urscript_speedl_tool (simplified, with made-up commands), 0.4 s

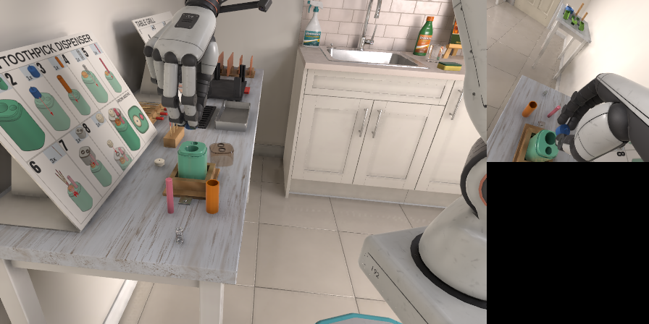R -86 228 595, -2 100 -3, -33 -4 -94, 15, tips 21 48 177, 33 84 178, 9 86 178, -14 61 79, -31 60 72. Camera 1208, 3 48 88, 100 -6 0

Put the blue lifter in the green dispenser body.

speedl(in_tool([0.000, -0.001, 0.040, 0.00, 0.00, 0.00]), a=5)
rq_move(254)
set_thumb([0.000, 0.000, 0.000])
set_index([0.000, 0.000, 0.000])
set_middle([0.000, 0.000, 0.000])
set_ring([0.000, 0.000, 0.000])
set_little([0.000, 0.000, 0.000])
